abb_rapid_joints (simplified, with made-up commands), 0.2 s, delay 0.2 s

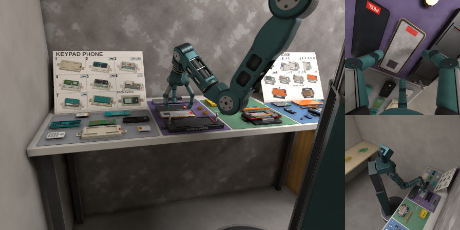R joints 14 17 112 -23 -96 -152, 474 -139 867, 0 1 -100, -63 78 0, 96, tips 0 -57 152, 49 28 153, -49 28 153. Torso joints 638. Base. Camera 58 758 1198, 41 -84 -36, -89 -45 3
MoveAbsJ [13.7,17.4,112.2,-22.9,-95.7,-151.7], v10, fine, tool0;
g_MoveTo 96.1;
Set_thumb [0.0,-56.6,152.0];
Set_index [48.5,28.0,152.8];
Set_middle [-48.8,28.2,152.5];
Set_torso [638.0];
Set_base [0.0,0.0,0.0];

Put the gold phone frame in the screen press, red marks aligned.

MoveAbsJ [14.0,13.9,109.5,-22.7,-89.8,-149.4], v80, fine, tool0;
g_MoveTo 96.5;
Set_thumb [0.0,-57.4,152.4];
Set_index [48.6,28.6,152.8];
Set_middle [-49.2,28.2,152.2];
